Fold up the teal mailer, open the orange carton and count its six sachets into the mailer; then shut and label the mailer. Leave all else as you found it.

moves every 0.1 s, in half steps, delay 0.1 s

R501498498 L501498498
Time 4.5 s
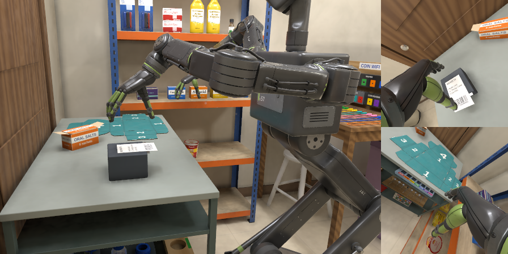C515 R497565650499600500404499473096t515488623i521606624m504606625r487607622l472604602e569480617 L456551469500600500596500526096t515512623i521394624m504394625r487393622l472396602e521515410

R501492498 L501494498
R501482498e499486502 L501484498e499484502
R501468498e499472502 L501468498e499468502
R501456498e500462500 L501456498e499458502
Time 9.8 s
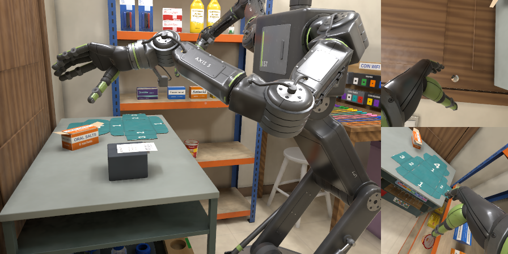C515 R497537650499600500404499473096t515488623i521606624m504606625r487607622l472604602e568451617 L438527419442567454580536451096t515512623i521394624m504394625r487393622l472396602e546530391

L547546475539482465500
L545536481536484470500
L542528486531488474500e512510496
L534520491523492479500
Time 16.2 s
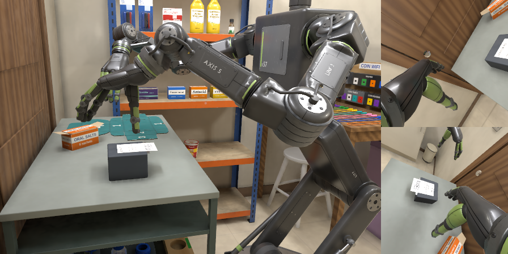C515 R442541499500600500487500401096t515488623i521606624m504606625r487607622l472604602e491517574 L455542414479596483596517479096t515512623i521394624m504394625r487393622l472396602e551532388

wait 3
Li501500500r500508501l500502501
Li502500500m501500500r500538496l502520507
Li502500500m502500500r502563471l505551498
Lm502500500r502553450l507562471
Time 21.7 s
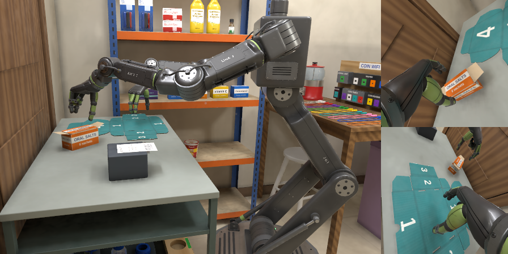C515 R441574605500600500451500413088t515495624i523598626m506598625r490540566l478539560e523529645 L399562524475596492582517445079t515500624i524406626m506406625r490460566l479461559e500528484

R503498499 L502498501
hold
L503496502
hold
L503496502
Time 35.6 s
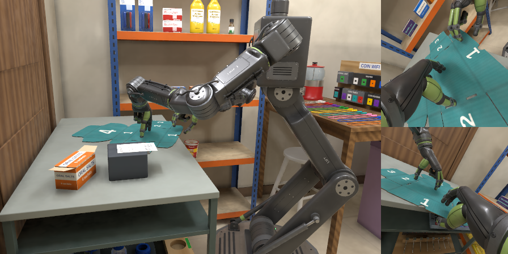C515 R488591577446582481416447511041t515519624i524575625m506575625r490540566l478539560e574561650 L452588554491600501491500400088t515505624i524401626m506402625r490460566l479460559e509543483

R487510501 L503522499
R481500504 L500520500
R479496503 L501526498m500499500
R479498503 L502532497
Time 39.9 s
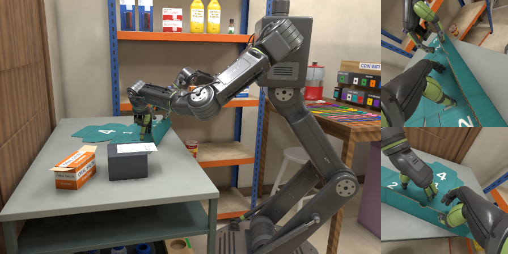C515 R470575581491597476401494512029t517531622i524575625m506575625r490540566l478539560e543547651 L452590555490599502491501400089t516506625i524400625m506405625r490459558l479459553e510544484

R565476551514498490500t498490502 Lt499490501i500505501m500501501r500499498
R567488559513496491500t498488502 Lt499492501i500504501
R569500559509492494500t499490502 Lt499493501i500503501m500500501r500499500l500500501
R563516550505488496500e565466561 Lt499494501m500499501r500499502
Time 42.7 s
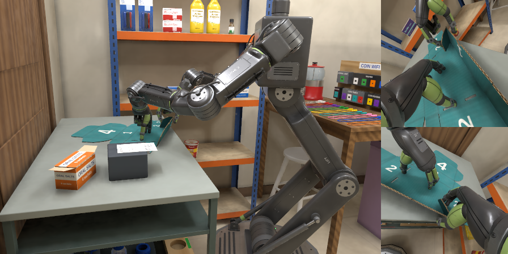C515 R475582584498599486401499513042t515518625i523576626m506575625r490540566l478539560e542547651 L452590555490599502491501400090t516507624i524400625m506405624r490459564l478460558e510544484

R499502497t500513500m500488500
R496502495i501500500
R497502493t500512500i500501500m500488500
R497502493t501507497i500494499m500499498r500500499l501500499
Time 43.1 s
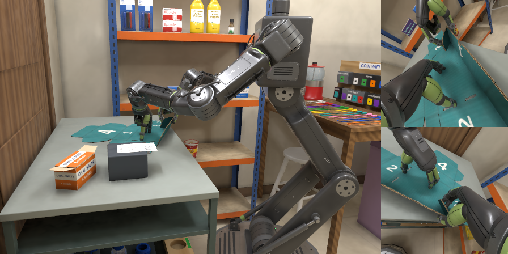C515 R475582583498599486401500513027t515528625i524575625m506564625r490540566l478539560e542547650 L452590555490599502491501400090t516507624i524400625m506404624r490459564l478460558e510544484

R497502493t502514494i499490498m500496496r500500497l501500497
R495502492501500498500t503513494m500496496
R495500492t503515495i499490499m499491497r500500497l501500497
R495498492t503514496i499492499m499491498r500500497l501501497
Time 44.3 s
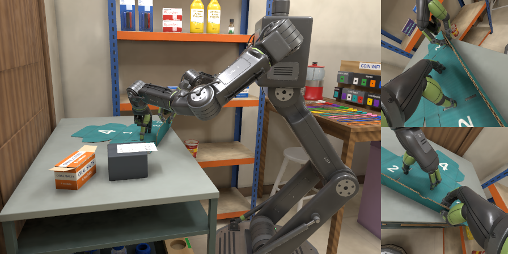C515 R474583581498599487401500513002t514541621i523560623m503557623r490541557l478541552e541548648 L452590555490599502491501400090t516507624i524400625m506405625r490459564l478460558e510544484

R498454496500498500500t501500500i500502500m504502500l500499501
R487434501501494503500t500498499i500504500m500504499
R478436512502490504500t500497499i500506500m500506500
R467458526504482505500t500483501i501514501m500514501r500500502l501500502
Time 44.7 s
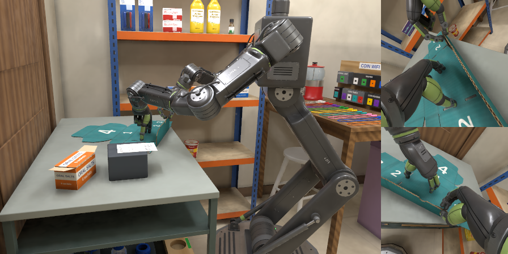C515 R473573582498599487400499509007t514539621i522562623m507560623r490541558l478540553e537544650 L452590555490599502491501400090t516507624i524400625m506404624r490459564l478460558e510544484

R456476536506474506500t501482503i501511502m500513502r500499504
R448486545506470509500t501485503i501506502l501499505
R445494545508468510500i501502501m500504501r500498503
R445496545508468510500r500500502l500500504e502466530
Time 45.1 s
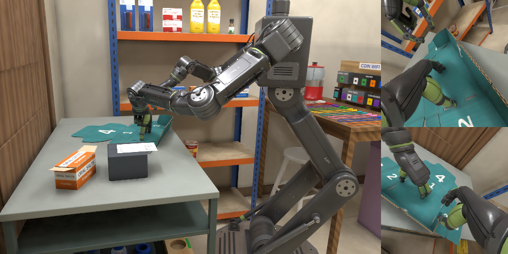C515 R465568589495599490400494492036t515522624i523574625m507573625r490540562l479539555e537539655 L452590555490599502491501400090t516507624i524400625m506404624r490459564l478460558e510544484

R445496545506468509500t500498500i500501500r500500502l500500502
R443504544506468509500
R441516543505468508500r500500502l500500501
R438530541503468507500
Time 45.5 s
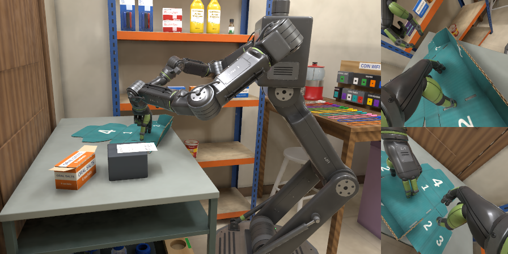C515 R452568599490599494406489467041t515519624i524575625m507575625r490540564l479539559e537532659 L452590555490599502491501400090t516507624i524400625m506404624r490459564l478460558e510544484

R435542542502468504500r500501501
R433552538501470503500
R437554536500472500500
R457538522502480501500
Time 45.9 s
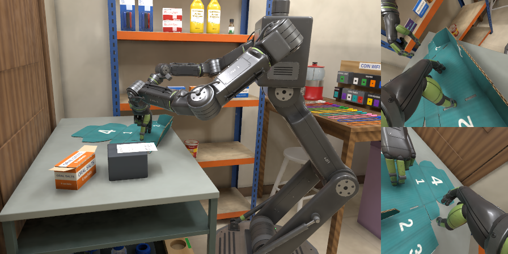C515 R437578609489599492418487444041t515519624i524575625m507575625r490540566l478539560e529530653 L452590555490599502491501400090t516507624i524400625m506404624r490459564l478460558e510544484

R483514508
hold
R502500501500500500500
hold
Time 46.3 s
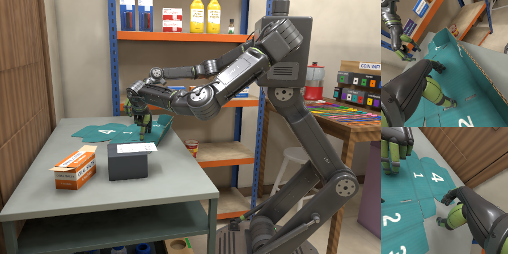C515 R433581611489599492422487439041t515519624i524575625m507575625r490540566l478539560e527531651 L452590555490600502491501400090t516507624i524400625m506404624r490459564l478460558e510544484

hold
hold
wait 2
R501498498
hold
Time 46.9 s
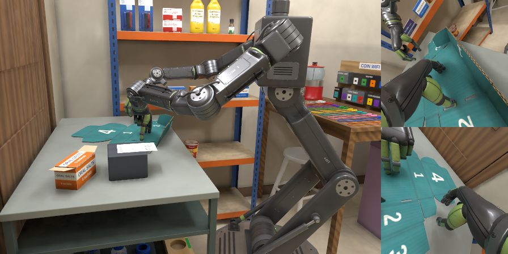C515 R433581611489599492422487439041t515519624i524575625m507575625r490540566l478539560e528531651 L452590555490600502491501400090t516507624i524400625m506404624r490459564l478460558e510544484

hold
R497518498
R493534496500498500500
R493536493
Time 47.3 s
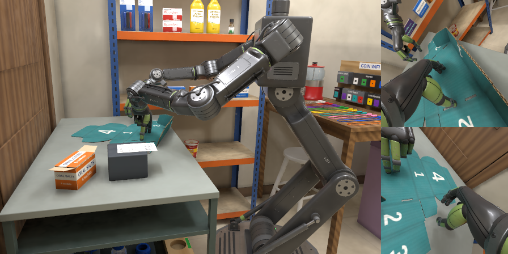C515 R433584611489599492422487439041t515519624i524575625m507575625r490540566l478539560e527531650 L452590555490600502491501400090t516507624i524400625m506404624r490459564l478460558e510544484

R495534492
R498528492
R499520494
R500514496
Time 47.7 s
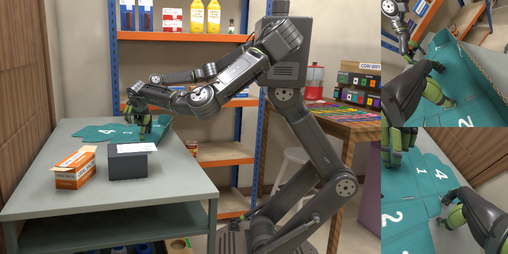C515 R432589609489599492422486438042t515517624i524575625m507575625r490540566l478539560e526534646 L452590555490599502491501400090t516507624i524400625m506404624r490459564l478460558e510544484

hold
Rt501501501
R499514497
Rt501502501
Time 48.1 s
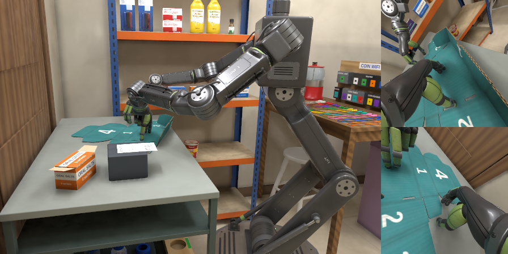C515 R432589609489599492422487438043t514517625i524575625m507575625r490540566l478539560e526534646 L452590555490599502491501400090t515507624i524400625m506404624r490459564l478460558e510544484

hold
hold
R501510491t502503500
R500506486
R497506482
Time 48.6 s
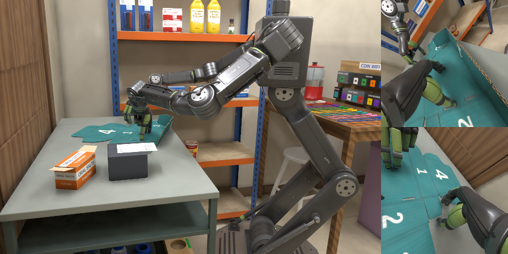C515 R432589608490599492422487438042t514518625i524575625m507575625r490540566l478539560e526534646 L452590555490599502491501400090t516507624i524400625m506404624r490459564l478460558e510544484

R498506485
R499506487
R499504487
R499498490t504503499
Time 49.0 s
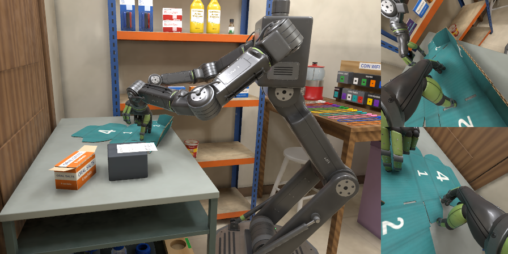C515 R432589606489599492423487438042t513517625i524575625m507575625r490540566l478539560e525534645 L452590555490599502491501400090t516507624i524400625m506404624r490459564l478460558e510544484

R500490493
R499480494t505505499
R500470493t506505500
R499466487
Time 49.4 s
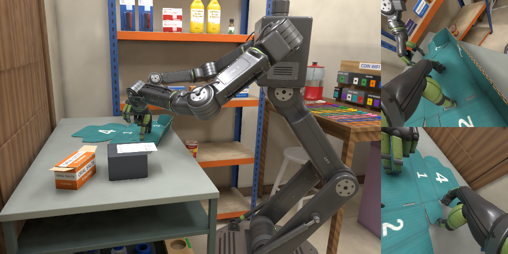C515 R432585606489599492423487438043t513517624i524575625m507575625r490540566l478539560e526533646 L452590555490600502491501400090t516507624i524400625m506405624r490459564l478460558e510544484

R497464482t506505500
R497464472t506505500
R495464463e487482499
R496472455t507506499
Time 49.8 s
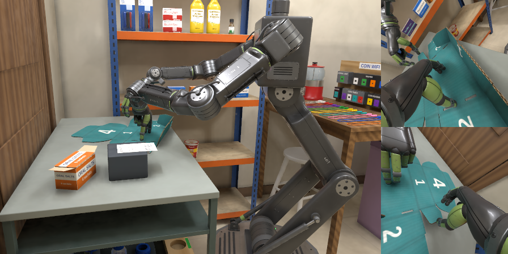C515 R431579602489599492423487438043t513517624i524575625m507575625r490540566l478539560e525531647 L452590555490600502491501400090t516507624i524400625m506405624r490459564l478460558e510544484

R495482449
R495494445t507507499
R497508446t507507500
R496528457
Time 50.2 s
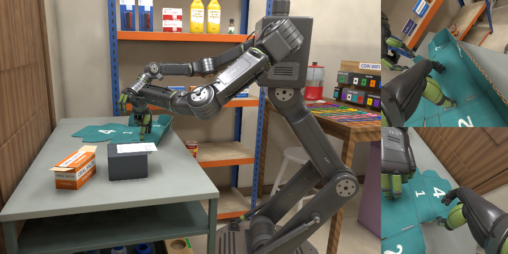C515 R430574592489599492423487438038t518522623i524575625m507575625r490540566l478539560e521528644 L452590555490599502491501400090t515507624i524400625m506404625r490459564l478460558e510544484

R496540469t501499501
R496544476t496495502
R496538473t496494501
R497530475t496495501
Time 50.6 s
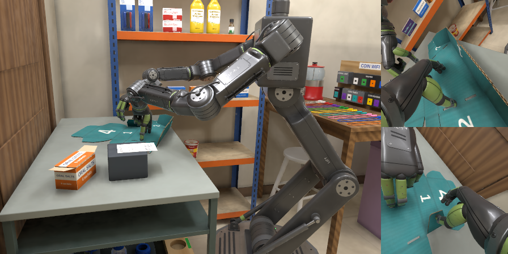C515 R429582584490599492423487438038t519522625i524575625m507575625r490540566l478539560e519532637 L452590555490600502491501400090t516507624i524400625m506404624r490459564l478460558e510544484

R498528477t496496500
R496526483t497496500
R497524486t497497500
R499514494
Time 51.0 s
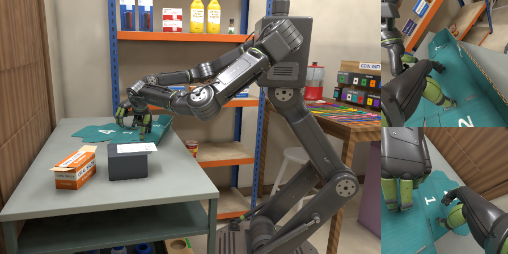C515 R429587581490599492423487438042t515517625i524575625m507575625r490540566l478539560e519533633 L452590555490600502491501400090t516507624i524400625m506404624r490459564l478460558e510544484

R501512498
Rt500501500
hold
Rt501502500
hold
R500506500500498500500t502496500i500507500m500507500 L504526493t500492502i500505501m500502501l501500501
R507478500500490500500t502482500i500518500m500519500 L503492492t500478502i500512502m500509501r500500499l501500499
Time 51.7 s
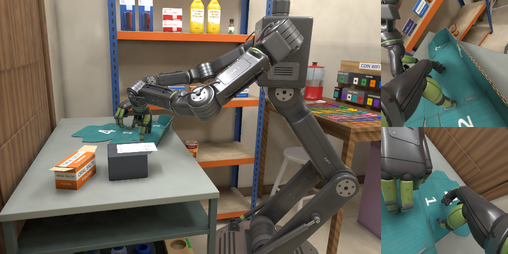C515 R429587580490599492423487438045t514517624i524576625m507576625r490540566l478539560e518533632 L452590555490599502491501400090t515506624i524400625m506404624r490459564l479460558e510544484

R515446498500482500500t502478499i500517500 L503454492t501462500i499520502m500517500r500500497l500500498e489480484
R525434495500476500500t501480498 L506428494501492498500t502455494i499524500m500522497l500500497
R539444492504470498500t500495499 L518430490502484497500t503464490i499521498m500520496r500500497
R541458491505468496500t500503500 L525452483505474496500t499510500i501494499m500502501r500500504l500501503
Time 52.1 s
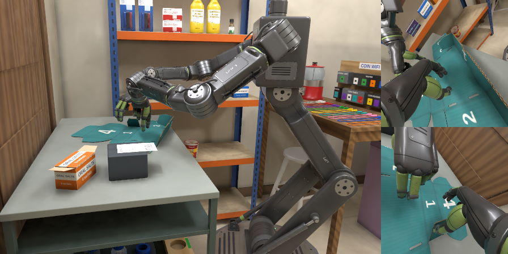C515 R434576579493599493435489425084t516494623i524593625m507593625r490540566l478539560e518530637 L453578553493600501497501400018t517459621i523426626m506427623r491459561l479460556e509541479

R526476493501480498500 L517478485504478498500i501499500m500498503
Rt500503501
hold
hold
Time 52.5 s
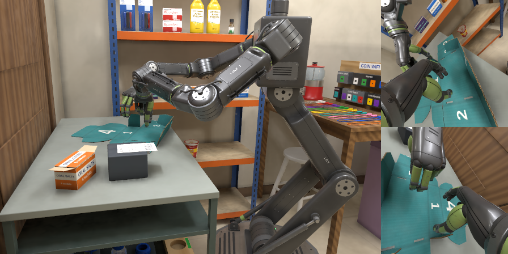C515 R437574578494600493442490419079t515499624i524593625m507594625r490540566l478539560e518529638 L455576551494600502507503400041t515481624i524425626m506425626r491459566l478461559e511542475

hold
hold
R531488492504480500500 L522490481503472495500
R558482483509460501500 L541484462505444492500
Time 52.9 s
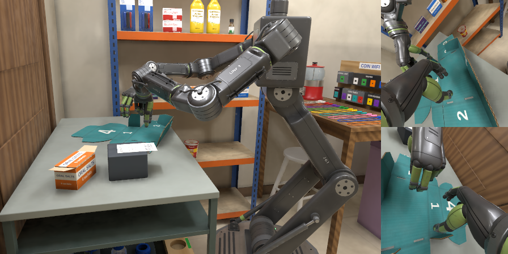C515 R439573578494600493447491416079t515500625i524593625m507594625r490540566l478539560e519529639 L457575550495600503515503401042t515481624i524425626m506425626r491459566l478461559e513543472

R562492478509458501500 L545482460507442493500
R558508476508464503500 L538484467507450493500
R553524477510468504500 L532488473505454492500
R546534480507472504500 L532488473505454492500
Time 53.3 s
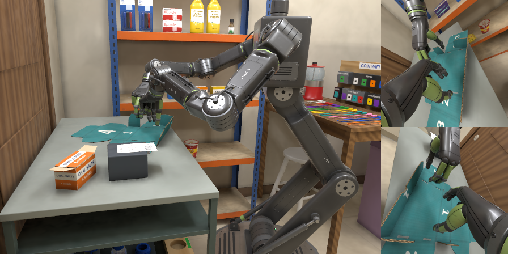C515 R452574573493600499473497404079t515500625i524593625m507594625r490540566l478539560e520530640 L466572542499600507553506416042t515482624i524425626m506425626r491459566l478461559e523547461

R536546485505478503500 L532488473507454493500
R528558489503484502500 L533488471505452492500
R516550494502492501500 L536490470505454492500
R506534499 L538492467504454493500
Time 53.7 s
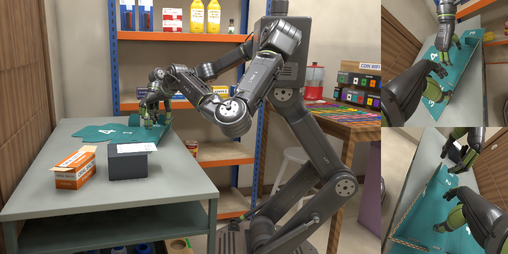C515 R458586570491600501485500401079t515500625i524593625m507594625r490540566l478539560e522535639 L473570536501599512580506440042t515482624i524425626m506425626r491459566l478461559e532550456

R502526501 L546496461502454494500
R502524501 L554504456502456494500
R502522501 L551518457502462494500
R502526501 L544532461499472494500
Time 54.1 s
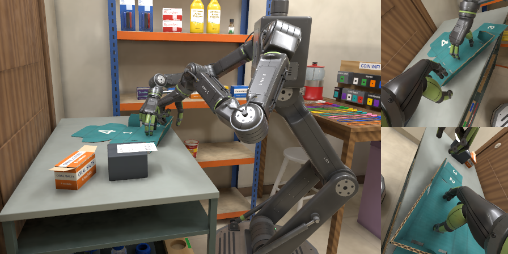C515 R458590570491600500486499401078t515500625i524592625m507594625r490540566l478539560e523537638 L482570528501599514594504466042t515482624i524425626m506425626r491459566l478461559e540552452

R502532504t500501500 L529548473
R502538504i500503500 L509556487498500499500
R502540504t500503500 L488548497500510500500
R503540507t500504500i500505500 L469532499501520503500
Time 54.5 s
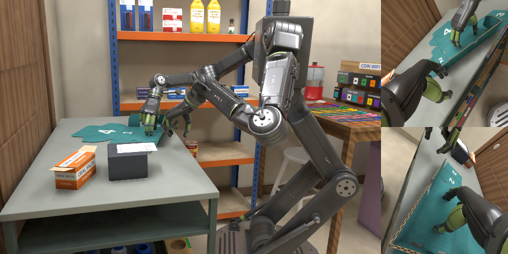C515 R458590570490600499485498401080t515497624i524590625m507594625r490540566l478539560e523537637 L487582523502599514596502472042t515482624i524425626m506425626r491459566l478461559e551552447

Rt500505501 L456516491500536504500
Rt500506501i500506500 L450502482501550506500
L445494486503552507500
Ri499507499 L441492496501544506500
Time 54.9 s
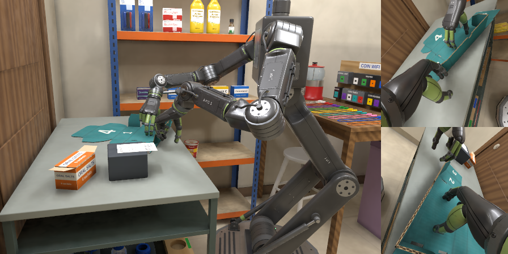C515 R458590570490600499485498401079t515498624i524591626m507594625r490540566l478539560e523537637 L478583520502599514581506442041t515482624i524425626m506426625r491459566l478461559e545544441

Rt500506501 L447492509501526503500
Rt499507501 L454492520502508501500m501498499
Ri499508499 L463494531500492500500
Rt499508501 L473494542499478497500m501498500
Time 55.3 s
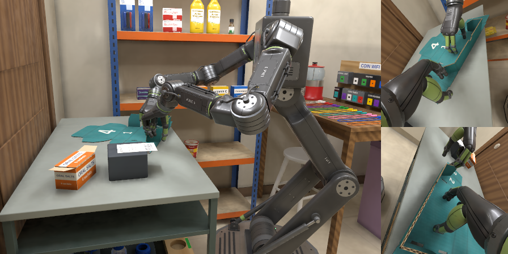C515 R458590570491600500486498401079t515498624i524591625m507594625r490540566l478539560e523537637 L468581524502599514576508435041t515482624i523426626m507425625r491459566l478461559e536544446

L485496552499464494500
Ri500508500 L498498558497452493500i500498499m499500500
Rt500508501i500509500 L506498561498444492500m499501500
L513500558500444493500
